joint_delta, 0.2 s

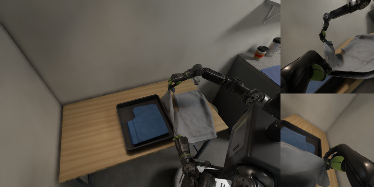R joints 28 56 -14 108 69 -60 -4, 527 -290 222, 27 16 -95, 83 46 31, 0, tips 18 56 121, 24 65 126, 5 37 120, -12 49 121, -28 50 109. L joints 30 55 -74 137 -11 -27 54, 327 16 128, 37 -47 -80, -43 68 -59, 0, tips 12 -43 123, 21 -48 125, 4 -52 127, -12 -47 122, -27 -49 109. Torso joints 453. Base. Camera 305 466 1029, 37 -55 -75, -86 -52 -4

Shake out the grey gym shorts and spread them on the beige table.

R504497497498498499501500t504533476i496475490m500498499r500500500l500500500 L502503500499503503500500t510460473i496525485m501518490r500499500l500500500 B499499500
